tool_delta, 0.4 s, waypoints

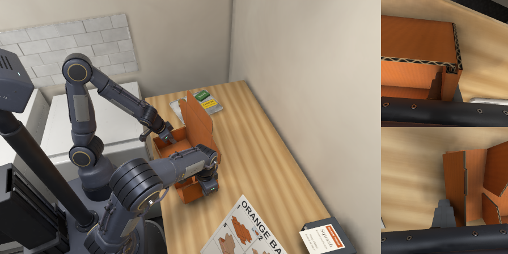R 4 882 504, 1 100 0, -43 0 90, 0. L -140 911 802, 36 91 17, -44 0 90, 10. Base. Camera 933, -4 72 70, 100 6 0

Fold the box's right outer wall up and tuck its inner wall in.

R499534460500500500530 L502501505500498500499 B500500500
